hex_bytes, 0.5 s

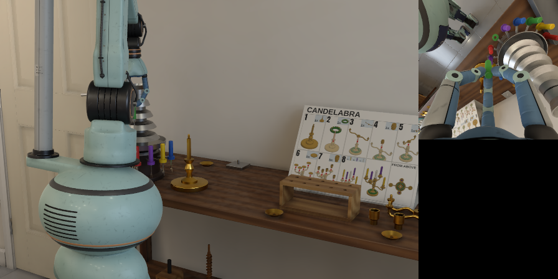R -250 332 1882, 1 100 -1, 28 1 96, 10, tips 0 -13 145, 13 7 145, -9 5 145. Base. Camera 626, 0 24 97, 100 0 0

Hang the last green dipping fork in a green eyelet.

9FB836B938027F488FFFF800800800800800800800800800800800800
